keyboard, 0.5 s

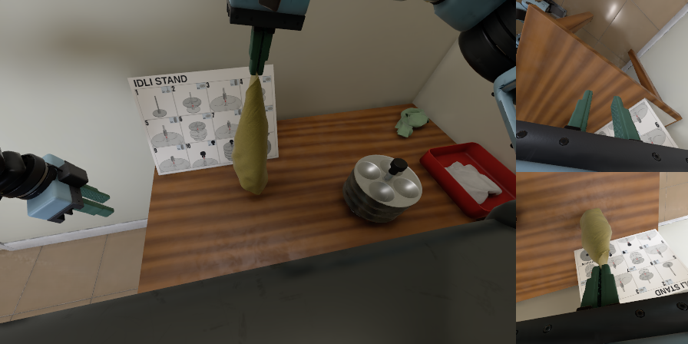R -2 183 379, -16 98 6, -97 -15 -20, 2. L -331 389 202, 21 96 16, -58 -1 81, 29. Base. Camera 562, 0 80 60, 100 0 0

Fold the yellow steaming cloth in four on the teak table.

R> x2 B 0 4 0.0
